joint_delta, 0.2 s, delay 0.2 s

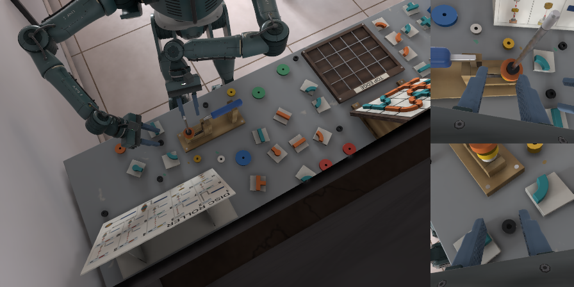R joints 95 61 -113 92 -43 49 -74, 494 -225 53, 12 69 -72, 99 -17 0, 42. L joints 90 0 -93 101 -134 97 102, 468 -84 131, 70 2 -71, 4 -100 1, 38. Torso joints 298. Base. Camera 897 -70 981, -34 5 -94, 21 98 -2

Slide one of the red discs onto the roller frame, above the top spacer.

R503500500501499502503500 L560635494596561522536529 T497 B500500500
